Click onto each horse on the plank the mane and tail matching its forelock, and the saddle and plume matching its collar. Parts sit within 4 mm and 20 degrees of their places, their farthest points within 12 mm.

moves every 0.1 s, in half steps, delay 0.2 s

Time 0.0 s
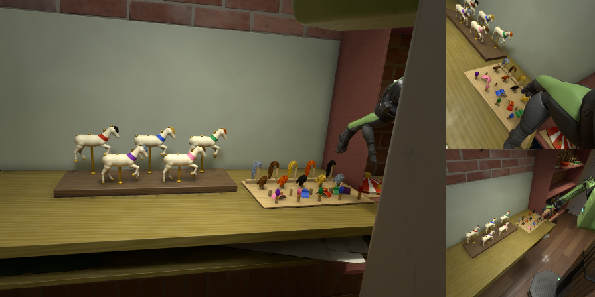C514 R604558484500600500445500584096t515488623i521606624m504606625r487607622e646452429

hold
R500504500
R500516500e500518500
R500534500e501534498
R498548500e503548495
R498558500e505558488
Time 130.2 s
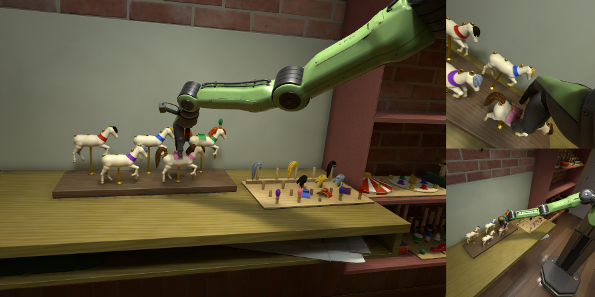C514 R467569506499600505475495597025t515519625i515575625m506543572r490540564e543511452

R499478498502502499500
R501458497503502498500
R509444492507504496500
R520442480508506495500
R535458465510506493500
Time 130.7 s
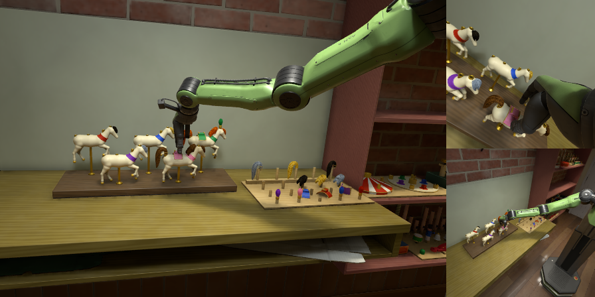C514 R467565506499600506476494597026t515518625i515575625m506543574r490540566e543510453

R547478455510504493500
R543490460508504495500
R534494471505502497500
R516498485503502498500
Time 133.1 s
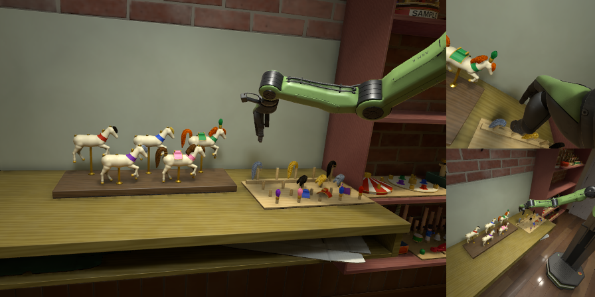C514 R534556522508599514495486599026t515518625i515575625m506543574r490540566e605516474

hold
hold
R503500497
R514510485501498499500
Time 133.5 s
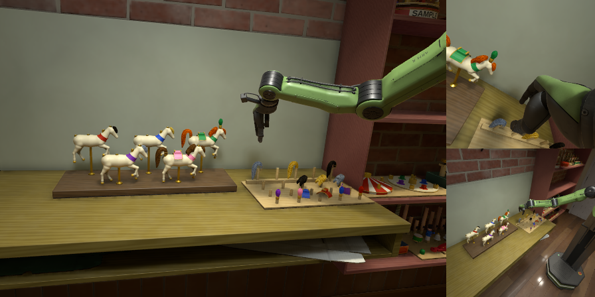C514 R534556522508599514495486599026t515518625i515575625m506543574r490540566e605516474

R527524470504496496500
R542538454506494497500
R555546442506490497500
R563550435506486500500
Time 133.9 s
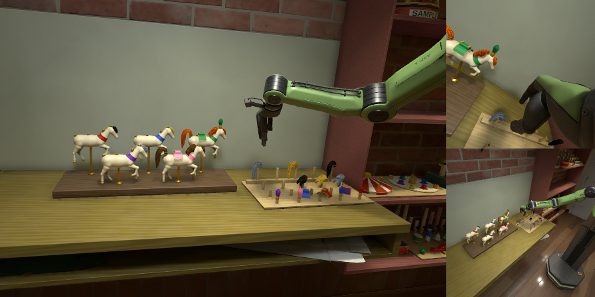C514 R537558519509598516493485599026t515518625i515575625m506543574r490540566e608518474

R564552434503486503500
R564554434498486504500
R564554434494486505500
R561552437491488508500
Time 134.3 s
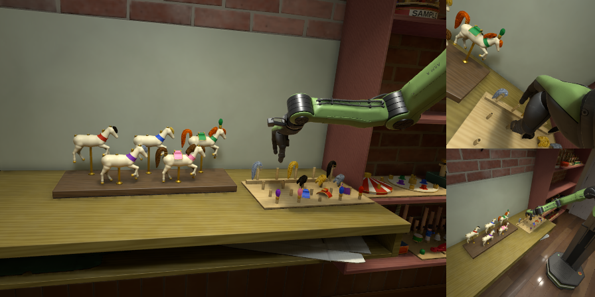C514 R551569505506598521484481597026t515518625i515575625m506543574r490540566e625522475

R558548439488490508500
R544538453488494505500
R527526467491498502500
R514516482494500503500
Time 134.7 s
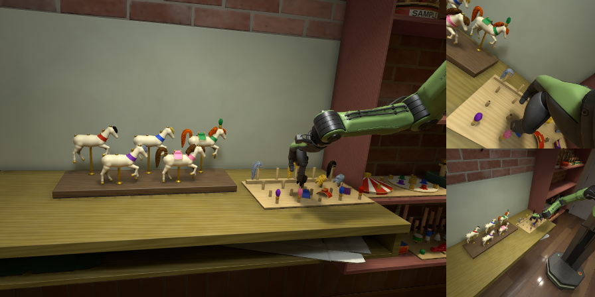C514 R564579492499599515476485596026t515518625i515575625m506543574r490540566e641522477

R506508492
R502502496
hold
R501502499
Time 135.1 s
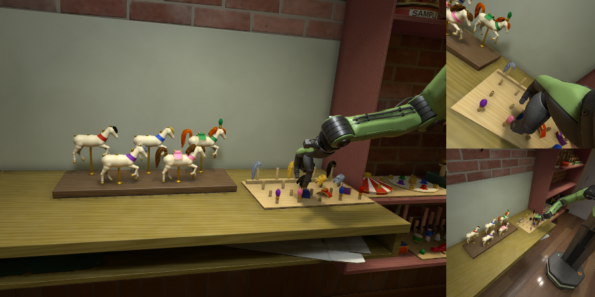C514 R567582489497599512476488596026t515518625i515575625m506543574r490540566e645522476

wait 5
R500498500
hold
hold
hold
R500520500497498500500t500506500i500495500
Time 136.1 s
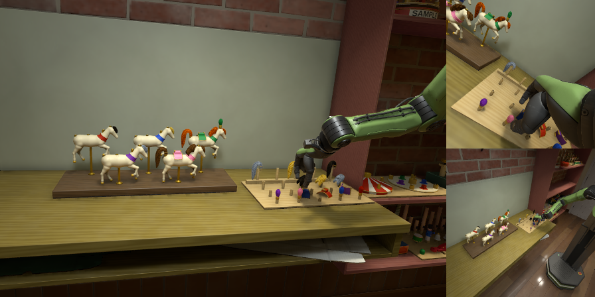C514 R567582489498599512476488596026t515518625i515575625m506543574r490540566e645522476

R500540503493498498500
R500550503492500500500t500506500
R499548501492500500500t500505500i500495500
R500538500t500505500
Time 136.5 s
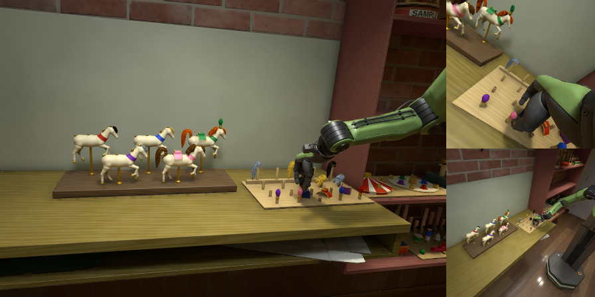C514 R567588489498600509476491597019t515523625i515571625m506543574r490540566e646523474

R500524500496498498500t500505500i500495500
R500512500t500505500i500495500
Rt499505500i500495500
Rt499505500i500495500
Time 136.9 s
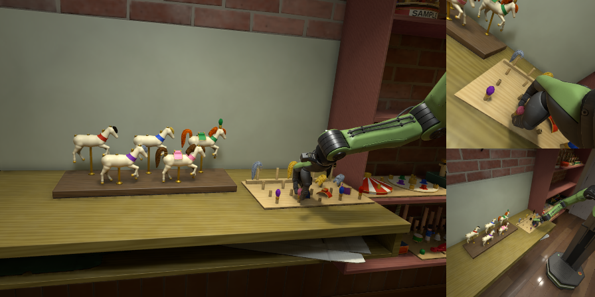C514 R567595489499600505475495597011t516529625i515566625m506543574r490540566e645527471

Rt499505500i500495500
Rt500505500i500495500
Rt500500499i500495500
Ri501494500
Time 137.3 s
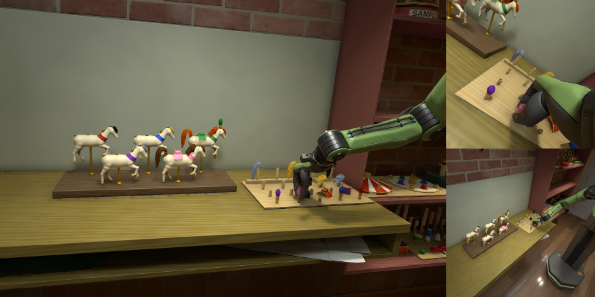C514 R567595489499600505475495597003t515534625i515560626m506543574r490540566e645527471

Rt501506498i501496498
Rt501512497i501493497m500500498r500500498
R501498499t502516496i502491496m500500497r500500497
R501492499501500501500t501514496m500500497
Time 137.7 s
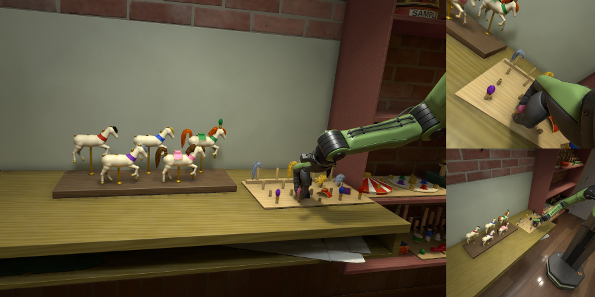C514 R567595489499600505475495597001t515534624i516557626m506543574r490540566e645527471

R500482500t501512496m500500497r500500497
R499474499504502502500i501489496m500500497r500500497
R499466499506502500500m500500497
R489450502508500500500m500500497r500500497
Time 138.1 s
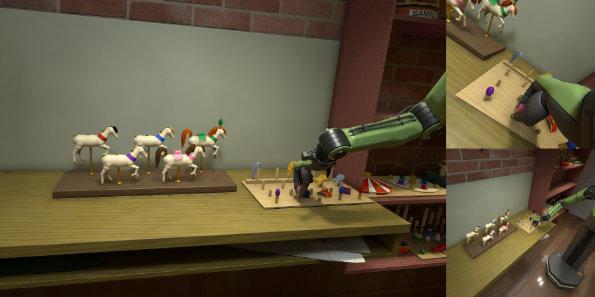C514 R567592489498600506475494597000t515537624i517558625m506544570r490540562e646526472

R473434506511498501500
R448434511510498499500m500500497r500501497
R428442519507498496500
R415448522504498496500m500500497
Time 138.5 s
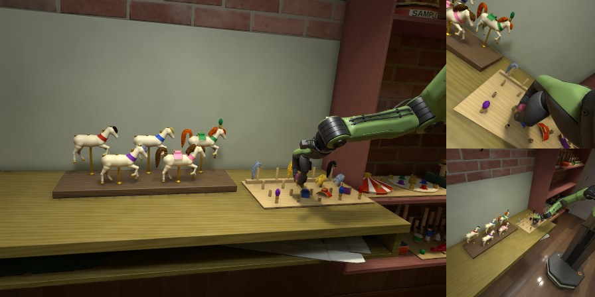C514 R563581490498599512475487596000t515537624i516558625m506544567r490540558e644523475

R412448525502498496500r500501499
R412448525
R414448527499500499500m500501499r500501499
R414448527496500498500
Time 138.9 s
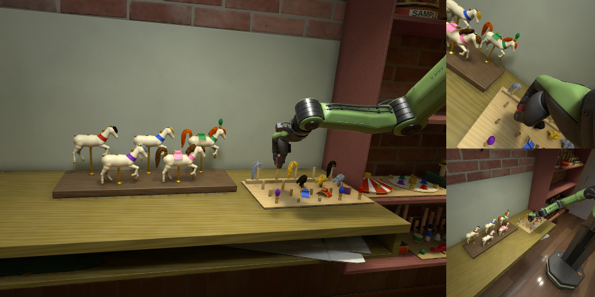C514 R546570495500599515473486595000t515537624i516558625m506544564r490542557e629525473

R415448528494500500500
R416448527493498501500
R422452524491496502500
R437460519494496503500
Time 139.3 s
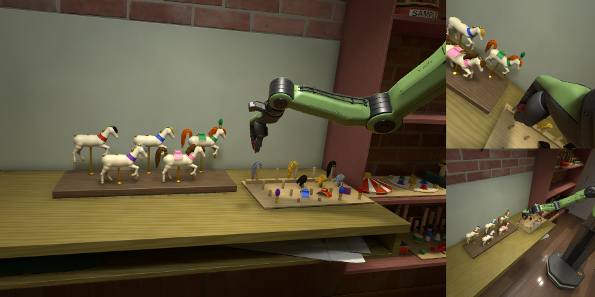C514 R527560501502599511473490596000t515537624i516558625m507545563r490542556e610524469

R457472515496496504500
R477486507
hold
hold
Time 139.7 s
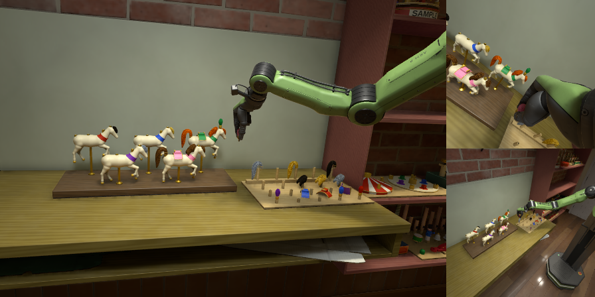C514 R515552504500600506471494595000t515537624i516558625m507545563r490542556e596519465

hold
hold
hold
B507500499
B521500497
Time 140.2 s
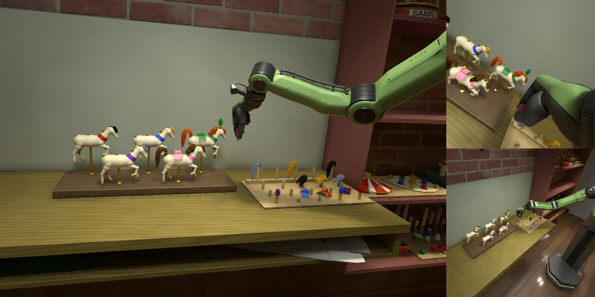C514 R515552504499600506471494595000t515537624i516558625m507545563r490542556e596518465

B537500495
B549500494
B557500493
B559500492
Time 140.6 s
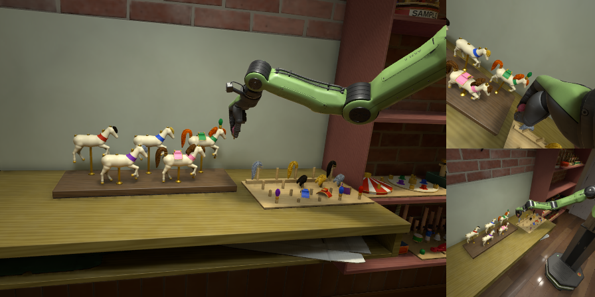C514 R510551505499600506472494596000t515537624i516558625m507545563r490542556e589518465

B557500492
B549500493
B538500494
B523500496
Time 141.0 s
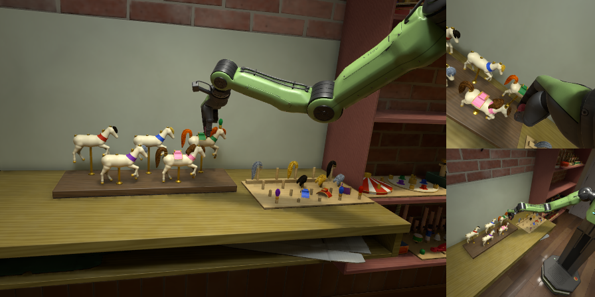C514 R489553506500600506473494596000t515537624i516558625m507545563r490542556e567518465

hold
R508494500t502511497r500501500
hold
hold
